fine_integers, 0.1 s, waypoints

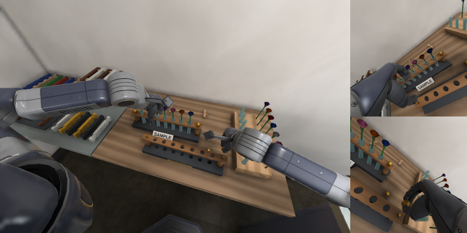R 450 -96 132, 1 0 -100, 100 0 1, 11, tips 15 31 124, 24 57 126, 6 58 125, -10 40 59, -21 40 54. L 451 199 227, 0 0 -100, -100 0 0, 49, tips 15 -15 125, 23 -78 125, 6 -79 126, -10 -40 66, -21 -39 60. Base. Camera 110 22 631, 66 19 -73, 27 -96 0
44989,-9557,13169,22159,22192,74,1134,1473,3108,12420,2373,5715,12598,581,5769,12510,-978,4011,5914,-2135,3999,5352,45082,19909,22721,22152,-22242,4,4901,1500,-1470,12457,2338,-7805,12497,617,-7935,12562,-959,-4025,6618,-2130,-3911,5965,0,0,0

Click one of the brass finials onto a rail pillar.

41960,-9804,14275,22235,22139,16,0,1647,4141,12125,2229,5016,12370,566,5334,12334,-980,4120,5703,-2137,4106,5150,45110,19969,22763,22157,-22243,2,4854,1506,-1465,12457,2335,-7811,12495,613,-7941,12558,-959,-4024,6629,-2089,-3893,5970,-30,-28,-2
